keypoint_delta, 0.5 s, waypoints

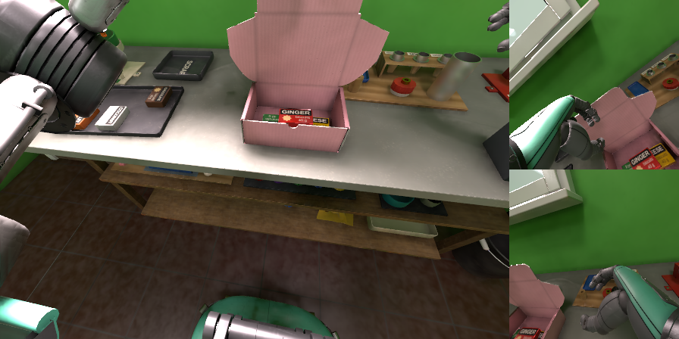R 387 136 359, -72 61 34, 32 -14 94, 52, tips 15 12 124, 24 77 125, 6 81 125, -10 40 66, -21 39 60. L 87 70 406, 3 98 20, -17 20 -96, 29, tips 15 -24 124, 24 -68 125, 6 -68 125, -10 -41 66, -22 -39 59. Base. Head 10 41. Camera 362, -3 80 59, 100 4 0

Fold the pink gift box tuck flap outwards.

R454522603478457485451475445t500512500i500490500m500486500r500500500l500500500 L505464548503499507500501496t500499500i500501501m500500500r500501500l501500500 B500500500
